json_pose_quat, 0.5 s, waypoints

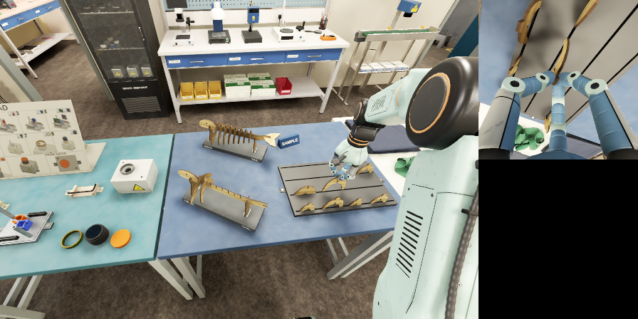R 456 -227 97, -4 1 -100, 100 -3 -4, 2, tips 0 -13 147, 7 3 146, -5 3 147. Base. Camera 52 199 662, 68 -10 -73, -14 -99 0
{"arm": {"position": [0.456, -0.227, 0.097], "rotation": [0.015, -0.717, -0.697, 0.012], "gripper": 0.002, "thumb": [0.000, -0.013, 0.147], "index": [0.007, 0.003, 0.146], "middle": [-0.005, 0.003, 0.147]}, "base": [0.000, 0.000, 0.000]}

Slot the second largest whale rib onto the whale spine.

{"arm": {"position": [0.459, -0.197, 0.137], "rotation": [0.014, -0.704, -0.710, 0.011], "gripper": 0.000, "thumb": [0.000, -0.003, 0.142], "index": [-0.004, -0.003, 0.139], "middle": [0.008, -0.004, 0.139]}}
